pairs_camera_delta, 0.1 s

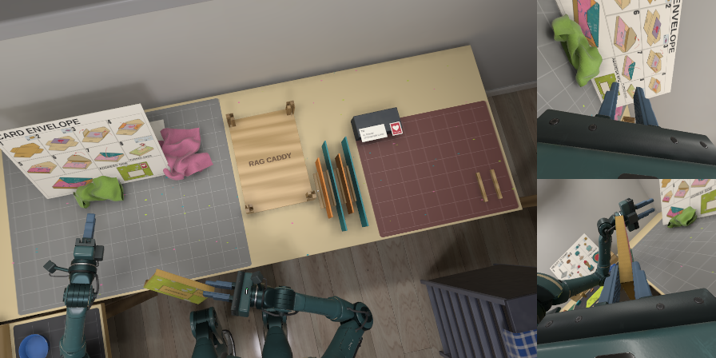R -166 305 1084, -99 -12 5, 13 -79 60, 19. L -504 117 1110, -6 -89 46, 33 -45 -83, 25. Base. Camera 2092, 0 -16 -99

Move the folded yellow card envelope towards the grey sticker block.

R: position x=+0 y=+0 z=-1 rotation rx=-9.5 ry=-1.0 rz=+0.2 grip=-2 | base forward=+0 left=+0 turn_left=+0.0
